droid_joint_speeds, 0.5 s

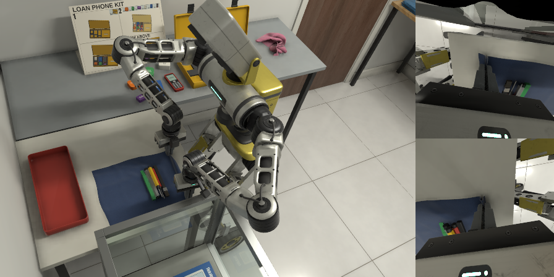R joints 99 15 -114 125 -95 67 19, 270 -23 24, 0 0 -100, -100 -1 0, 3. L joints 91 56 -109 137 76 -77 162, 291 184 23, 0 -1 -100, 99 -17 0, 3. Torso joints 352. Base. Camera 698 745 1152, -41 -51 -76, -86 49 13

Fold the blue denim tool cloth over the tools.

[0.13, 0.15, 0.17, -0.29, 0.35, 0.16, -0.52, 1.00, 0.16, -0.11, 0.21, -0.36, 0.38, -0.14, -0.30, 1.00, 0.001, 0.000, 0.000, 0.000]
